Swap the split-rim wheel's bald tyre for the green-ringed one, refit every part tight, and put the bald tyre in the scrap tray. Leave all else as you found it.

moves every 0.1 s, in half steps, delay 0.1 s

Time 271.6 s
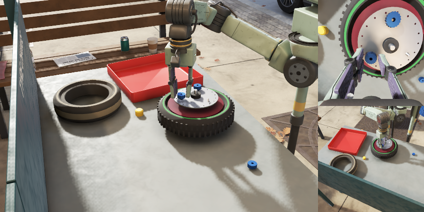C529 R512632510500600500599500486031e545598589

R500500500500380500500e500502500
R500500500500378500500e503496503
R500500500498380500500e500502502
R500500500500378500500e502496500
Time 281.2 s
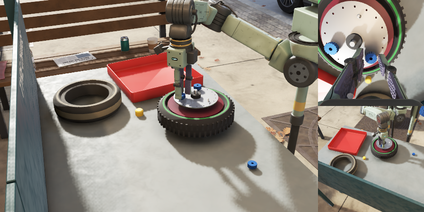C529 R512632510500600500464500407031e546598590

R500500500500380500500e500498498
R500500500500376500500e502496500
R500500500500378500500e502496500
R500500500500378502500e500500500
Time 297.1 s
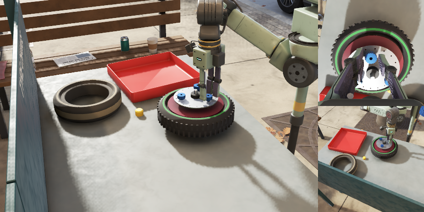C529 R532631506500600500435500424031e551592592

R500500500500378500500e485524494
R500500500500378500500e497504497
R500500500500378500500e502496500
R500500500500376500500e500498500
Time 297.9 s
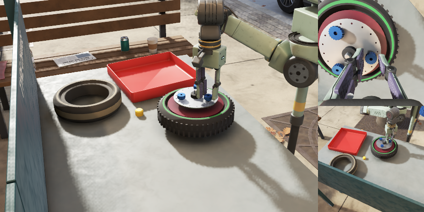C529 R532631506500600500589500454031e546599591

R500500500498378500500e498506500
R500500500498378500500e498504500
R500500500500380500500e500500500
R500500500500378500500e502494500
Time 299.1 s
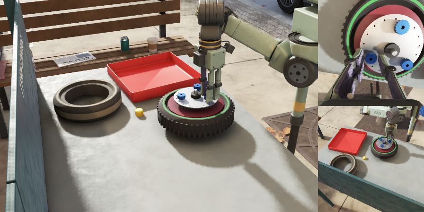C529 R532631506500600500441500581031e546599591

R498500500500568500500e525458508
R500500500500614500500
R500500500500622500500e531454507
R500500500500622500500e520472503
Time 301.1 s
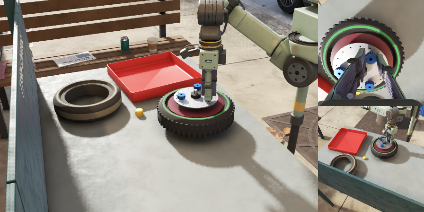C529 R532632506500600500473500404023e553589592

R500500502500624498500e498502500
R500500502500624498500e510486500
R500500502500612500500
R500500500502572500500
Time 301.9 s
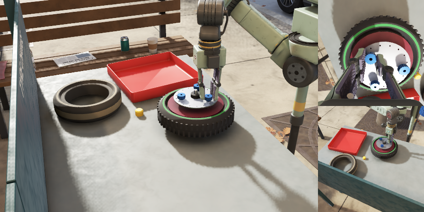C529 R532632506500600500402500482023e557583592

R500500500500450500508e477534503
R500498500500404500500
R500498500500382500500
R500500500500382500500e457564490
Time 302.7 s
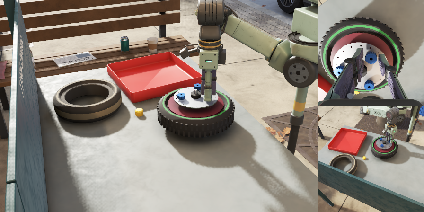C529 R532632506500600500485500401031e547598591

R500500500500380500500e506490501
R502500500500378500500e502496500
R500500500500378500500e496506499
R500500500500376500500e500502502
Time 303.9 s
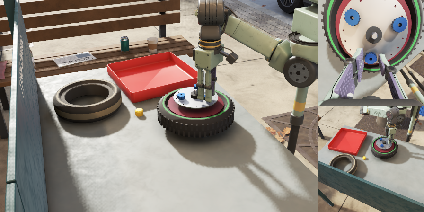C529 R532631506500600500546500589031e546599591

R500500500500380500500e504494501
R500502500500380500500e500500500
R500502500500378500500e500500500
R500500500500394500486e494510499
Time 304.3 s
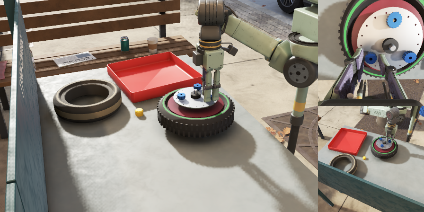C529 R532632506500600500461500592031e547599591

R500500500500476500500
R498500500500568500500
R500500500500614500500e539438509
R500500500500620500500e539440507
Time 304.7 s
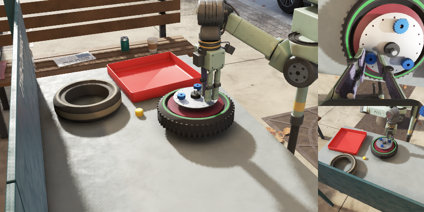C529 R532632506500600500463500593024e548596591

R500500500500620500500e520470503
R500500500500622500492e504494501
R500500500500622500500e498502500
R500500500500624500500e498504500
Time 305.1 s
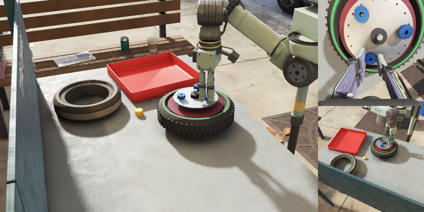C529 R532632506500600500549500587023e553589593

R500500500500622500500e496506499
R500500500500620500500e500498498
R500500500500620500500e500498498
R498500500500622500500e496506499
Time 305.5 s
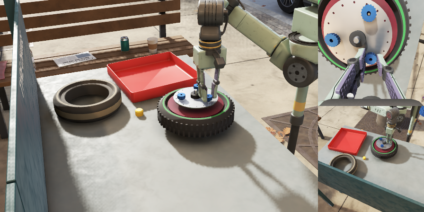C529 R532632506500600500599500516023e553589593

R498500500500622500500e499502498
R498500500500624500500e500498498
R498500500500624500500e502496500
R498500501500620500500e500500500
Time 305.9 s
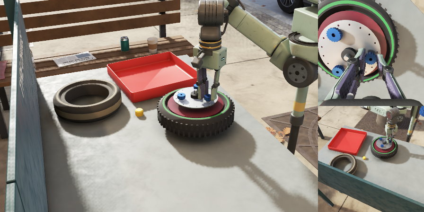C529 R532632506500600500574500432023e553589592

R500500502500620500500e496506499
R500500502500620498500e500500500
R500500502500620498500e502496500
R500500502500624500500e502498500
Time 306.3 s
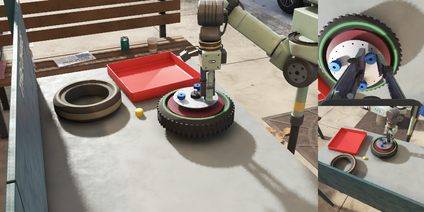C529 R532632506500600500506500400023e552589592

R500500502500624500500e500502500
R500500502500622500500e504494499
R500500502500622500500e506490499
R500500502500614500500
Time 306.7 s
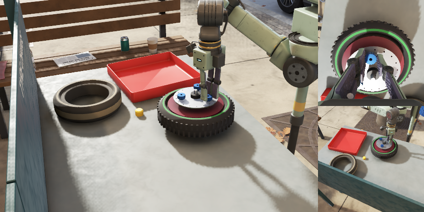C529 R532632506500600500425500434023e553589593

R500500502500572500500e519472498
R501500502502528500500
hold
hold
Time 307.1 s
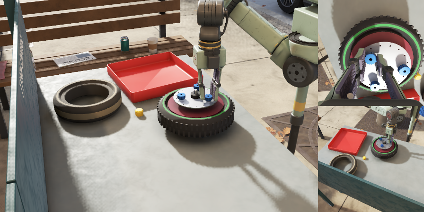C529 R532632506500600500402500482023e556585593

R500498500500450500510
R500496500500400500508
R500496500500380500500e456564494
R500498500500376500500
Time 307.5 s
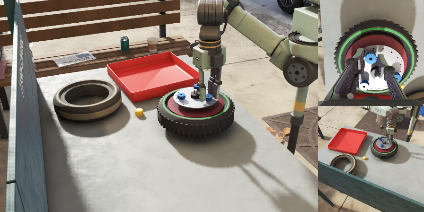C529 R532631506500600500420500440030e552589593

R500500500500378500500e477536493
R502500500502378500500e493510496
R502500500502380500500e497504497
R500500500500378500500e497504497
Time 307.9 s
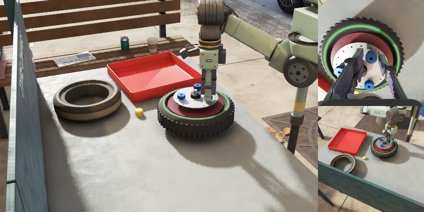C529 R532631506500600500486500401031e547598591

R498500500500378500500e500500500
R500500500500376500500e505492503
R500500500500378500500e500500500
R500500500500380500500e498502500
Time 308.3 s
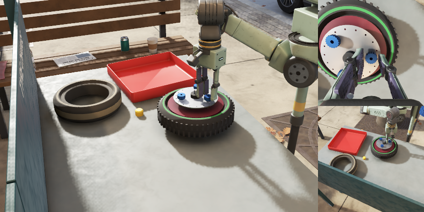C529 R532631506500600500576500435031e547598591

R500500500500376500500e500500500
R500500500500378500500e500500500
R500500500500380500500e496506499
R500500500500378500500e500500500
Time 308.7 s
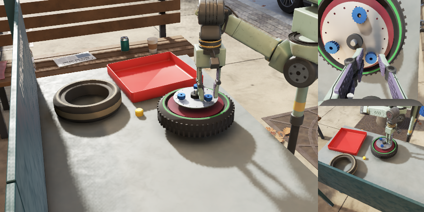C529 R532631506500600500598500519031e546598591

R500502500500380498500e505492503
R500500500500378498500e502498500
R500500500500378500500e498506501
R500500500498376500500e500502502
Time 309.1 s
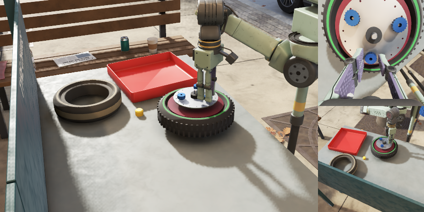C529 R532631506500600500546500589031e547598591

R500502500500378500500e505492503
R500504500500378500500e502498500
R500502500500380500500e496506499
R500500500500394500486e496506499
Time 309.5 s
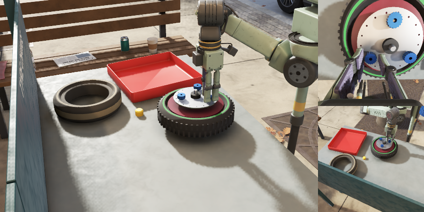C529 R532632506500600500460500591031e547598591

R500500500500478500500e511482505
R500500500500566500500
R500498500500612500500
R500500500500622500500e528458504
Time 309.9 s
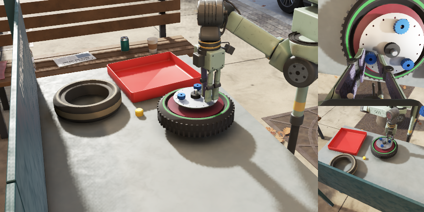C529 R532632506500600500462500593023e549595592

R500500500500622500500e510486502
R500500500500622500492e504494499
R500500500500620500500e502498499
R500500500500622500500e500500500
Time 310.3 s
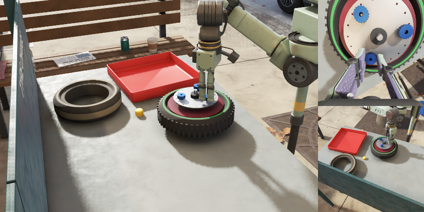C529 R532632506500600500549500587023e552589593

R500500500500622500500e498502500
R500500500502620500500e497502497
R500500500502620500500e500496498
R498500500500624500500e502496499
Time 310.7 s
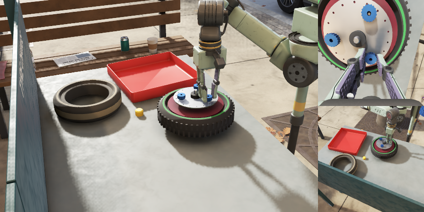C529 R532632506500600500599500516023e552590593

R498500500500622500500e498502500
R498500500500624500500e498504500
R500500500500624500500e498504500
R500500502500622500500e504496501
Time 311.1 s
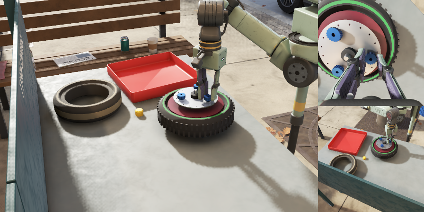C529 R532632506500600500574500433023e552589592

R500500502500622500500e502496500
R500500502500624500500e496504499
R500500502500622500500e498502500
R500500502500620500500e500500498
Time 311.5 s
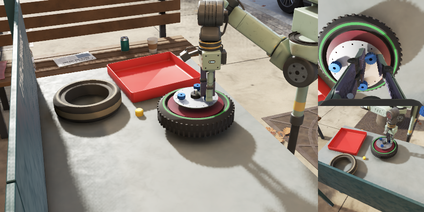C529 R532632506500600500494500400023e552589593

R500500502500622500500e504496501
R500500502500620500500e500500500
R500500502500624500500e512482501
R500500502500612498500e520472501
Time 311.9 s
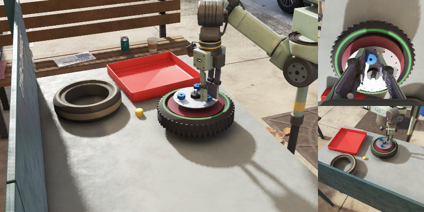C529 R532632506500600500418500442023e553589593

R500500502500572500500e515480499
R501500502500526500500
hold
hold
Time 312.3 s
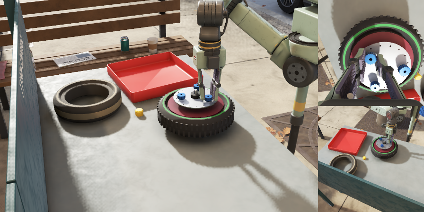C529 R532632506500600499402500483023e555585593

R500496500502450500510
R500494500500400500508e462552495
R500496500500378500500
R500500500500378500500
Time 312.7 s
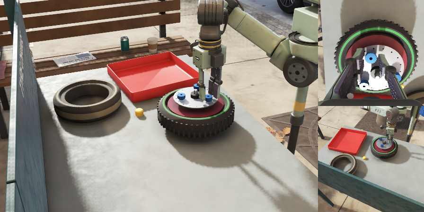C529 R532631506500600499420500441031e552590592

R502500500500378500500e477536493
R500500500500380500500e493512496
R500500500500378500500e500498498
R500500500500376500500e499500498
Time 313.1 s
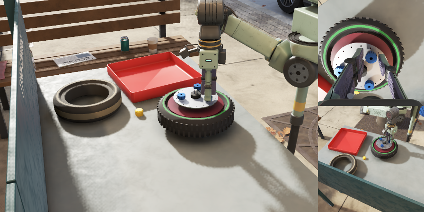C529 R532631506500600500497500400031e547599591

R500500500500378500500e500498500
R500500500500380500500e502496500
R500500500500380500500e498504500
R500500500500378500500e498504500
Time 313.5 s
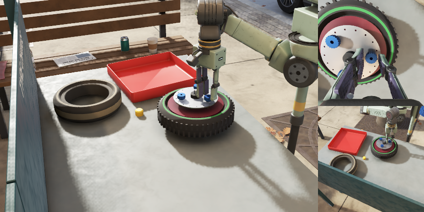C529 R532631506500600500576500435031e547598591

R500500500500378500500e504494501
R500500500500378500500e505492503
R500500500498378500500e498506501
R500500500498378500500e498506501
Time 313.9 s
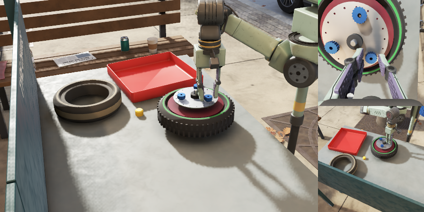C529 R532631506500600500598500519031e547598591

R500500500500380500500e500498500
R500500500500376500500e504492501
R500500500500378500500e500500500
R500502500500378500500e500502500
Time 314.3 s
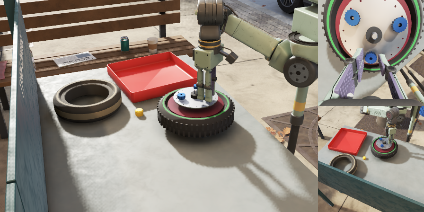C529 R532631506501600500546500589031e547598591

R500502500500378500500e500500500
R500504500500380500500e498506501
R500504500498378500500e496508499
R500502500500392500484e505492503
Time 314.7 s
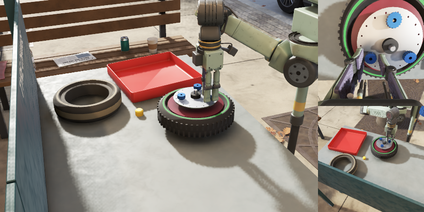C529 R532632506500600500460500592031e546599591

R500500500500478500500e523462507
R500498500500570500500
R500498500500614500500e532452505
R500498500500624500500e524466504
